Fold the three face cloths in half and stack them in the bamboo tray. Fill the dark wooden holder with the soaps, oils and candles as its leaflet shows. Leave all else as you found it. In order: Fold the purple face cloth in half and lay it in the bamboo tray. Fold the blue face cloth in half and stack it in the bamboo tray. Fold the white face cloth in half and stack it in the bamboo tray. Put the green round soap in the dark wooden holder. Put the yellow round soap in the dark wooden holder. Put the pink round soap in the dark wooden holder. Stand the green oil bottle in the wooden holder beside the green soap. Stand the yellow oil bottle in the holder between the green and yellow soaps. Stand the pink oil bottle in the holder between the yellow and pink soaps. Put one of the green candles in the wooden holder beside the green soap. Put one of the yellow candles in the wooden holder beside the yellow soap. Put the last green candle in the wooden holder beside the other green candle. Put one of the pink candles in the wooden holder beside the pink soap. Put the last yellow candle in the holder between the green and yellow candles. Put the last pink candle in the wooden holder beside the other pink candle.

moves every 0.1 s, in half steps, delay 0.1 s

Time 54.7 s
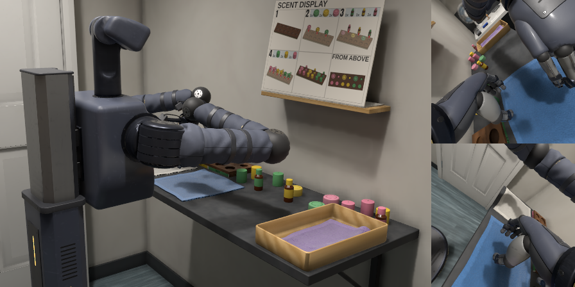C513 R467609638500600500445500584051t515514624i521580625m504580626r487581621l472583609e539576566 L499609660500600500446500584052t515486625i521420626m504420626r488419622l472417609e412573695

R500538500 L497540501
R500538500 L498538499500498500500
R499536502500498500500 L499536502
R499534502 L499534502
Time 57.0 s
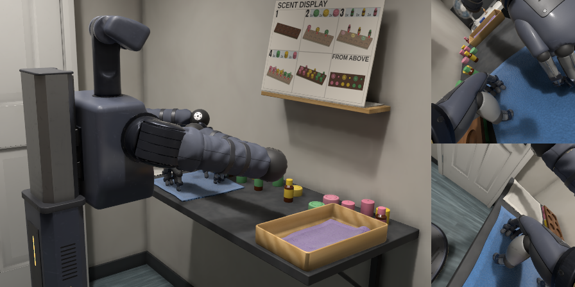C513 R466628639500600500445500583046t515518624i521578625m504580625r487576621l472577609e537588563 L499628660500600500445500583046t515482624i521421626m504421625r488424622l472422609e410581694

Rt501520496i500489499m500492499r500497500l500497500 Lt501479495i499513498m500507499r500503500l501504500
Ri500491499m500492499r500496500l500496500 Lt501489498m500507500r500504500l501505500
R501502498t500504500r500494500l500494500 Lt500498500i500505500r500505500l500506500
Rt500497502i500497500m500495500r500494500l500494500 Lt499504502m500504500r500506500l500506500
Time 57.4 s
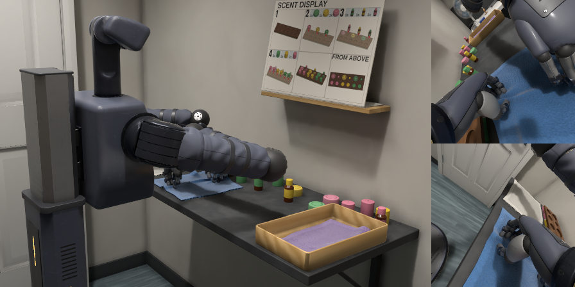C513 R466628639500600500445500583019t516536620i521568624m504573624r487572621l472574609e537588563 L499628660500600500445500583020t516464621i520432624m504427624r488428622l473426609e410581694

Rt500495502i500499500 Lt499505502i500501501m500503500
Rt500494502i500501501m500498501r500499500l501499500 Lt499506502i500500501r500501500l500501500
Rt499490502i500502501r500502500l501503500 Lt499509502i500499501m500502501r500498500l500497500
Rt499490502i500503501 Lt499509502i501498501m500502501
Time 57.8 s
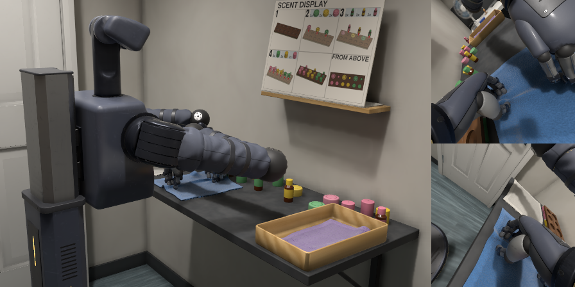C513 R466628639500600500445500583022t516532623i521567624m504571625r487568621l472569609e537588563 L499628660500600500445500583024t515469623i520432625m504429625r488432622l472431609e410581694

Rt499494502i500500501m500496500r501500500l500500499 Lt500504501i501501500m500504500r500500499l500500499
Rt500505500i500499500m500498500r500496500l500496500 Lt500496500i500502500m500501500r500504500l500505500
Rt501515497i500494499m500496499 Lt501487497i500506498m500503498r500505500
Rt502520494i500491498m500494498r500496500l500496500 Lt502481495i500510498m500505498
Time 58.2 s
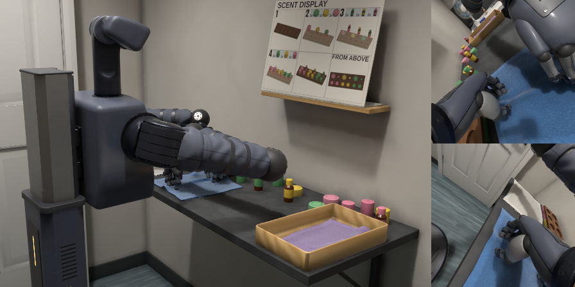C513 R466628638500600500445500583024t515530624i521567625m504571625r488566621l473569609e537588563 L499628660500600500445500583025t515471624i521433625m504429625r488434622l472432609e410581694

Rt502518494i500491498m500493498r500497500l500497500 Lt502482494i500511497m500506498l500502500
Rt501511496i499492498m500494499r500497500l500497500 Lt502482493i499511497m500506499r500501500
Rt500508497i499493498m501495499l500497500 Lt502483492i499512496m500507498r500502500l500502500
Rt501510496i499492497m501495499r500498500 Lt502483492i499512496r500503500l500502500
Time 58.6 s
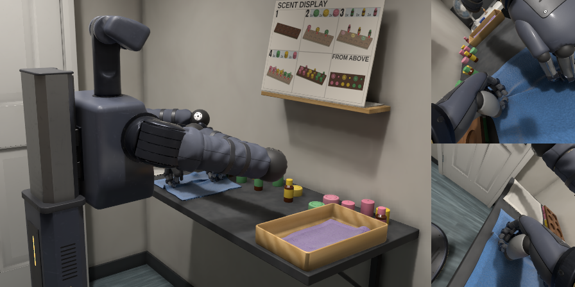C513 R466628638500600500445500583003t516544620i520560624m504565624r488563621l473565609e537588563 L499628660500600500445500583003t516455619i521439624m504436623r488436622l472434609e410581694

Rt502514494i500489497m500494499r500498500l500498500 Lt503480490i500515495m501507498l500503500
Rt502517492i500487496m500494499r500498500l500498500 Lt503478488i499517493m501507498r500502500
Rt503522488i500484494m500493498r500498500l500498500 Lt504476487i499519493m501508498r500502500l500503500
Rt503523487i499482493m500493498r500497500l500497500 Lt504475486i499521492m500508498r500503500l500503500
